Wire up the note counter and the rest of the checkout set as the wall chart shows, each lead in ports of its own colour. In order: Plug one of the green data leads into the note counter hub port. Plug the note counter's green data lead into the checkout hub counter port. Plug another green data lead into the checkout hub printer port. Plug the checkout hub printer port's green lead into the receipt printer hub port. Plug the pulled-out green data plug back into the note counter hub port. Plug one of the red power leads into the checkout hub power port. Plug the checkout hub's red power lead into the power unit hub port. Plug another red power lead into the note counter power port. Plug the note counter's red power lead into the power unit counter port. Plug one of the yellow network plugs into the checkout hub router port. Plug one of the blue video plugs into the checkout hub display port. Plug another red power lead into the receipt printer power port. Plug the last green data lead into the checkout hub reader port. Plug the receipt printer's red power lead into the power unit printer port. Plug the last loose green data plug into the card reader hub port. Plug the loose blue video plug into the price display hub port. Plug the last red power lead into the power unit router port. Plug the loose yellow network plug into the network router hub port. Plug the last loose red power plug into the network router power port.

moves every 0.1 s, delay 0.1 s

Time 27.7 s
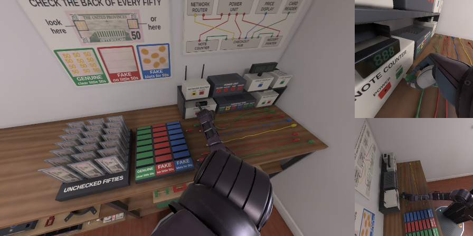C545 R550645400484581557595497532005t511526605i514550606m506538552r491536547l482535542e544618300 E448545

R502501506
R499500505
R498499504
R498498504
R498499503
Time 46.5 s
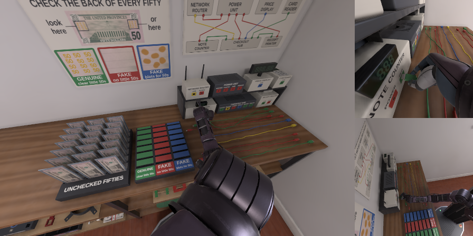C545 R549646403488576564599507510004t509526604i513549605m506538553r491536547l481535543e537618305 E448545

R499502501
R498501501
hold
hold
R500500498
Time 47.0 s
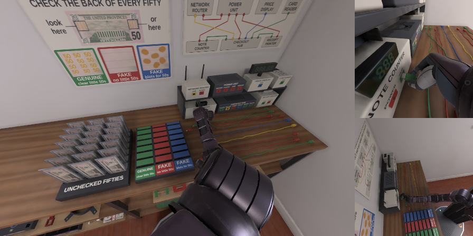C545 R549646403488576564599507510004t509526604i513549605m506538553r491536547l481535543e536618305 E448545

R500500495
R500500493
R500499493
R501499493500497498500
R502499494500493496500
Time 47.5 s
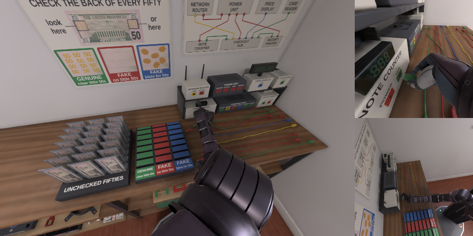C545 R549646400488576564599506511004t511526604i513549605m506538553r491536547l481535543e538619301 E448545

R502500494500492495500
R502500495501492495500
R500500496
hold
hold
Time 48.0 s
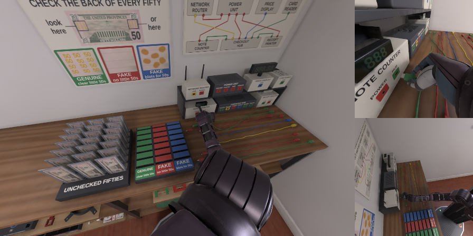C545 R550646398486577563598500521005t511526604i513549605m506538553r491536547l481535543e542620298 E448545

hold
R499499501498503500500
R499499502496506500500
R498499503495507500500
R498499503495507500500
R498499502497505500500
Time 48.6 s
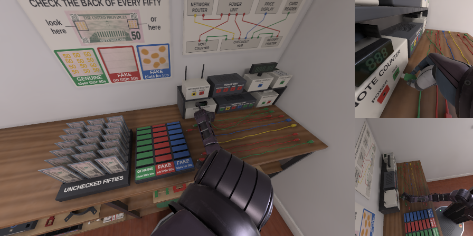C545 R550646399491580559599501514005t511526604i513549605m506538553r491536547l481535543e538619303 E448545

hold
hold
hold
R500500501
R501501503
R500501504
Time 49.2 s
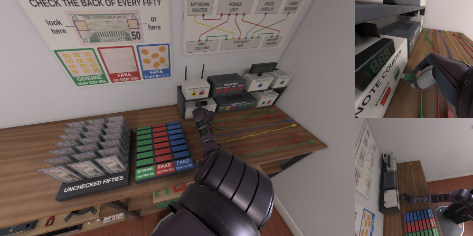C545 R550647400493581558599502510005t511526604i513549605m506538553r491536547l481535543e537618304 E448545

R499500504
R499499504
R499499504
R498499503t503521492
R498499502
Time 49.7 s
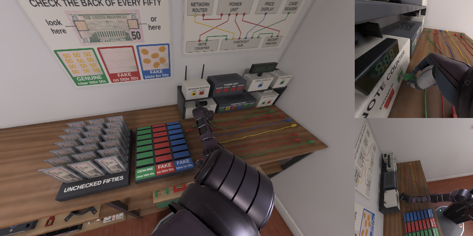C545 R550647402493581558599502510004t510526604i513549605m506538553r491536547l481535543e536617306 E448545

R498498502
R497498503
hold
R497499503
hold
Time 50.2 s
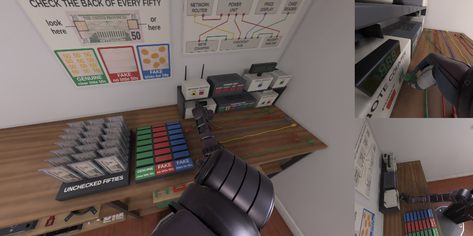C545 R549647403493581558599502510004t509527604i513549605m506538553r491536547l481535543e535616307 E448545

hold
R497499502
Rt507520492
hold
hold
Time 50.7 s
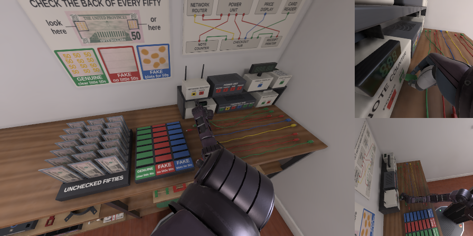C545 R549646403493581558599501510004t508527604i513549605m506538553r491536547l481535543e535616308 E448545

R498500500
R499500498
R500500496
R502500494
R502500493501498500500
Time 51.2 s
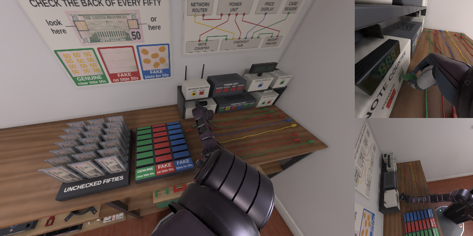C545 R550647402493581558599502510004t510526604i513549605m506538553r491536547l481535543e536617305 E448545

R501499493503495500500e513504488
R501499493505493500500
R501499493505492500500
R500500495504494500500
hold
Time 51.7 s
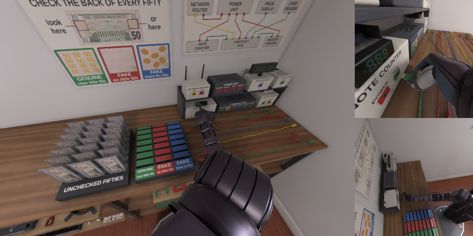C545 R550646399486577562598501521004t510526604i513549605m506538553r491536547l481535543e542620299 E448545

hold
R499499500498503500500
R498499501496506500500
R497499502495508500500
R497499502495507500500
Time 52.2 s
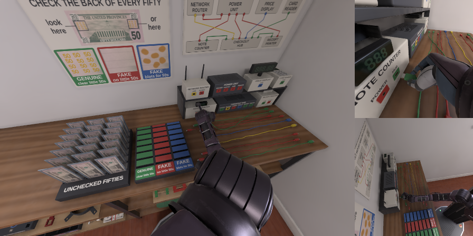C545 R550646399489579561599501516004t510526604i513549605m506538553r491536547l481535543e539619302 E448545

R498499501497505500500
R499499499
hold
R499499499
hold
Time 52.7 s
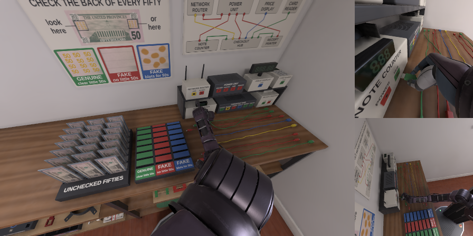C545 R550646399492581558599502510004t510526604i513549605m506538553r491536547l481535543e537618304 E448545

R498497501
R498496503
R498497504
R498498504
R498499504
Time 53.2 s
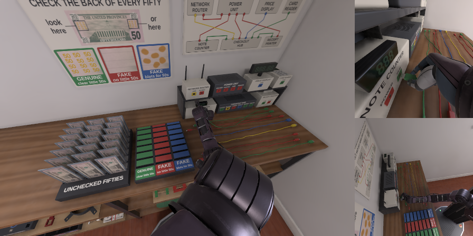C545 R549645401492581558599502510004t510526604i513549605m506538553r491536547l481535543e537617305 E448545

R498499504
R499499503
R499500502
hold
R498500502
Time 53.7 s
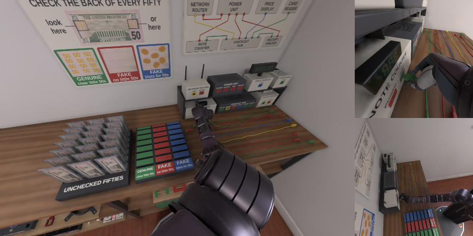C545 R549646403492581558599502510004t510527604i513549605m506538553r491536547l481535543e536616307 E448545

hold
R498500502
hold
hold
hold
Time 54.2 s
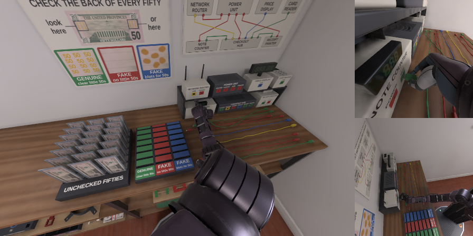C545 R548646403493581558599502510004t509527603i513549605m506538553r491536547l481535543e536616308 E448545

R497500502t507528487i506471484
R496500503t507532485i507468481
R496500504t508532484
R495500505i507467480
R494500506
R494500506
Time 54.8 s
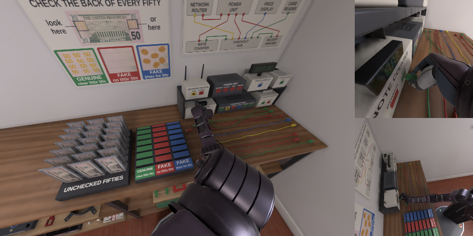C545 R548646404493581558599502510002t508529603i513550606m506538553r491536547l481535543e534616309 E448545

R494499507
R494499507t510529486
hold
R495500505t513527487
hold
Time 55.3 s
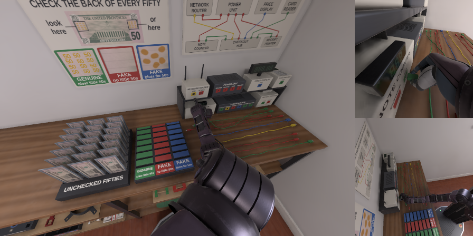C545 R547646406493581558600502510001t505531602i513551606m506538553r491536547l481535543e534615310 E448545

hold
R496500501t513523490i506468483
R498500498t514521491i506471485
R499500495t513519492i505472486
R500499493t511519493i505474487
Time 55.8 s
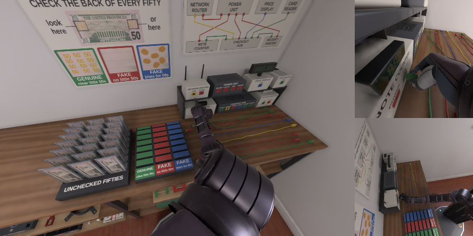C545 R548646404493581558599502510003t509529603i513551606m506538553r491536547l481535543e535616308 E448545

R501499491t509519493i505475488
R503500490500499500500i504476489
R504499490501497500500t504521492i504478490
R503498491504495499500t501522491i504480491
R502499493505493499500
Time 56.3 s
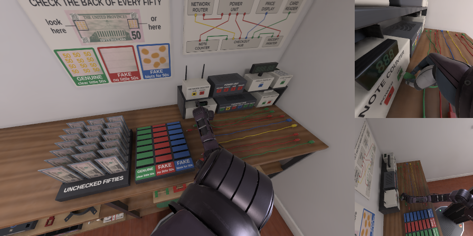C545 R549646400490579560599501514005t515526604i514548605m506538553r491536547l481535543e538619303 E448545

R501500494505493499500
R501499496t500521493
R500499498501498500500
hold
Rt501521492
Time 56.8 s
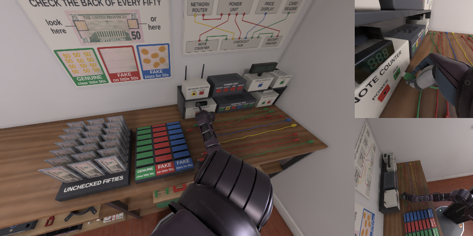C545 R550646399486577562598500521005t513526605i513549605m506538553r491536547l481535543e541620298 E448545

R500499497
R502496490501500500500e508501491
R505493481502498500500
R510495477503495499500
R514501478504492499500
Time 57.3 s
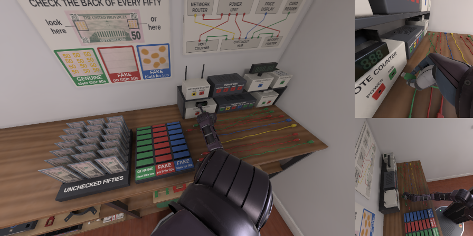C545 R552644392485575564597499525005t512526604i513549605m506538553r491536547l481535543e546622291 E448545

R511513487501491500500
R505522495497493501500t501520492
R500523500496496500500
R499517500
R499509499500500500500
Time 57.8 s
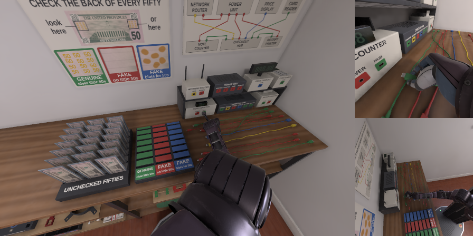C545 R555653389478577560594500534004t510526604i513549605m506538553r491536547l481535543e550622286 E448545

hold
hold
R499500500
Rt502515495i503484493
Rt501505499i501494498
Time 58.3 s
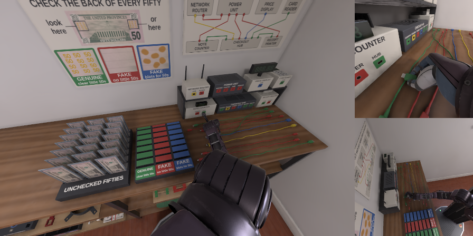C545 R555654389478576561594500534004t510526604i513549605m506538553r491536547l481535543e549622286 E448545

Rt500499500i500501500
Rt500497500i500503500
Rt500495500i500505500
Rt501490500i500511499m500498503r500500501l501498502
Rt501489500m500499503r500498505l500499502
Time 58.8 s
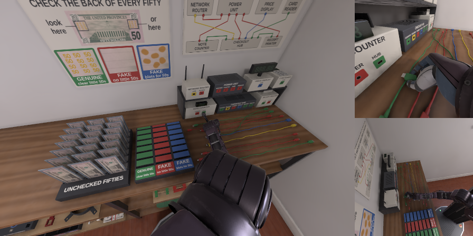C545 R555654389478576561594500534012t511522604i513555605m506537553r491536547l482535543e549622286 E448545

Rt502490500i500506500m499499507r500499504l500499504
Rt501496500l500499503
Rt501503500m500500505r500500502l501498503
Rm500500503l501499503
Rr500500502l501499502
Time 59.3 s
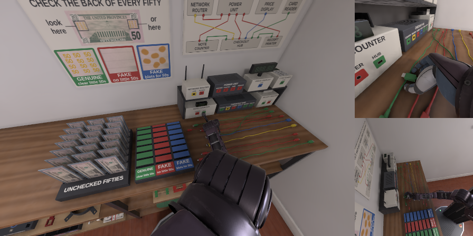C545 R555654389478576561594500534020t513516604i513561605m505536561r491534552l482533548e549622286 E448545

R499498500r500500502
Rl500500501
R499498499r500500502
R500495498
R501491496e508497498
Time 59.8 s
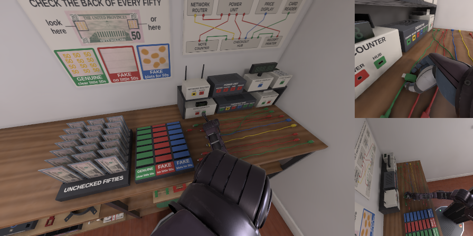C545 R555653389478576561594500534019t513517604i513561605m505536562r491534555l482532550e550622286 E448545

R503488491
R504486487
R504487486
R503490488
R501495493
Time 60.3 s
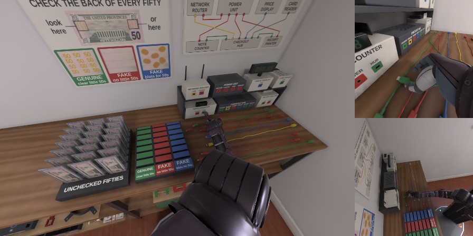C545 R557647384478576561594500534019t513517604i513561605m505536562r491534555l482532550e554621281 E448545

hold
hold
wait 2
R496506509500498500500
R493513518500496500500
R494517516500496500500
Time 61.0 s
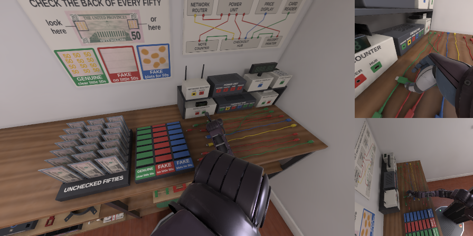C545 R556648386477576560593500536019t513517604i513561605m505536562r491534555l482532550e553621284 E448545

R497516508
R498509502
hold
R499500499
hold
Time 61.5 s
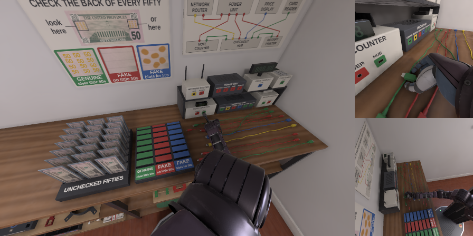C545 R555654389475576560592500538019t513517604i513561605m505536562r491534555l482532550e552621286 E448545

Rt499504501i499495500
hold
Rt500504500i500495500
Rt500506500i500494500
Rt500506500i500494500
Ri500494500
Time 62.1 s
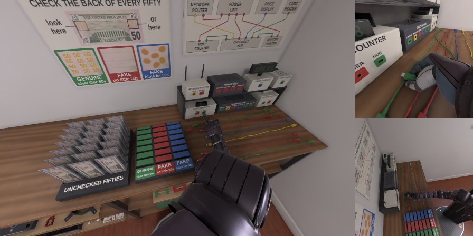C545 R555654389475576560592500538008t513524605i513553606m505536562r491534555l482532550e552621286 E448545

Rt500505500i501494500
Rt501504499i501496499
Rt501512496i502489496m500500499r500500499l500501499
Rt502519493i503482492m500500497r500500498l501500498
Rt502522492i503480491
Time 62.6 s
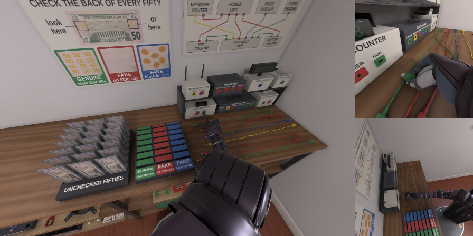C545 R555654389475576560592500538004t513527605i513550605m505536561r491534554l482533549e552621286 E448545

Rt502522492i504479491m500500497r500500498l501500498
Rm500500497r500500498l501500498
Rr500500498
Rm500500497r500500498l500500498
hold
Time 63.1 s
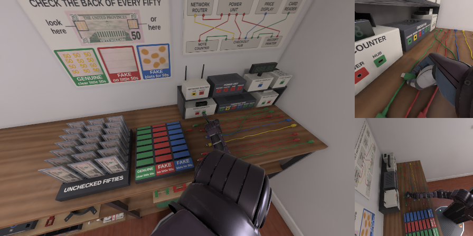C545 R555654389475576560592500538003t512527605i513550605m505537555r492534551l482533545e552621286 E448545

Rm500500498r500500498l500500498
Rm500500498r500500498
R499498500
R499490499m500501498r500501498l500501499
R499480499500502500500
R496472500500506500500e500498508
R491471503500510500500e492499514
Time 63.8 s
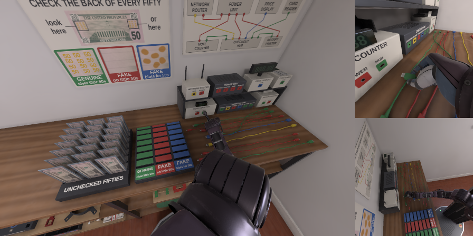C545 R555647389477576561594500535004t512527605i513550605m505538553r492535548l482534544e552621287 E448545

R487485512500511499500
R485501520500510499500r500501499l500501499
R488508521500506500500
R493506516
R497503508
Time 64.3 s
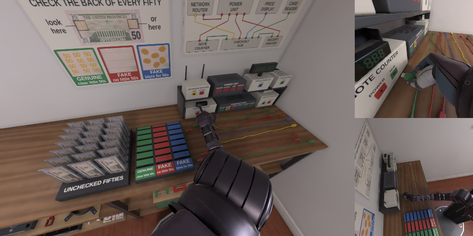C545 R550645397486577563598500522004t512527605i513550605m505538553r492536547l482535543e543620297 E448545

R499500502500500500500
hold
hold
R499500502498502499500
R499501504496503499500
R499501505495504499500
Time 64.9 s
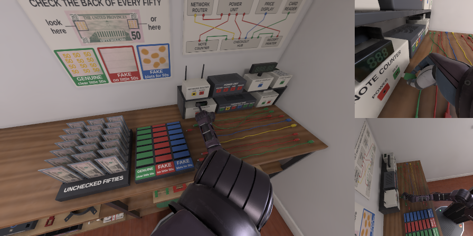C545 R549646399488578562598500520004t512527605i513550605m505538553r492536547l482535543e541619300 E448545

R499500504496504499500
R499500504
R498499505499501500500
R498499505
R498499504
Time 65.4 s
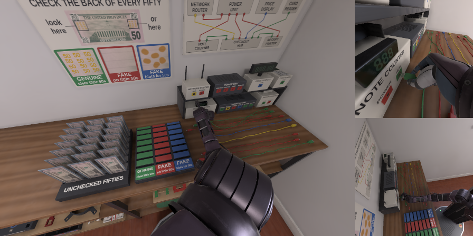C545 R549646401491581558599500516004t512527605i513550605m505538553r492536547l482535543e539617305 E448545

R499499503
R499499502
R498500503
R497500503
R497499503
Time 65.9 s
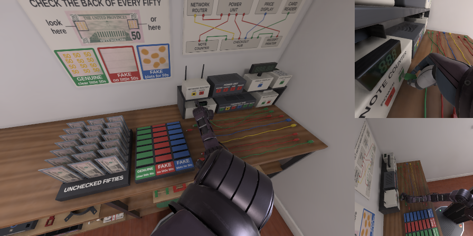C545 R549646403491581558599500516004t510528604i513550605m505538553r492536547l482535543e538617306 E448545

R497499503
R497500503
hold
Rt506521492
hold
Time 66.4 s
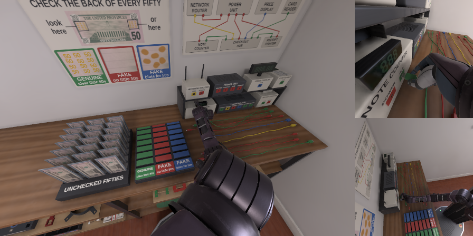C545 R549646403491581558599500515004t510528604i513550605m505538553r492536547l482535543e538617306 E448545

hold
R498499500
R499499498
R500500496500500500500
R501500494
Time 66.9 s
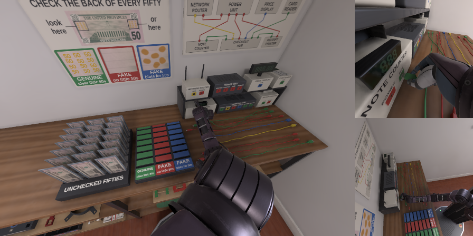C545 R549646402491581558599500516004t511528604i513550605m505538553r492536547l482535543e538617305 E448545

R501500493502499501500
R501500493504497501500
R501499493505496501500
R501500493505496500500e511503488
R500500496503497500500
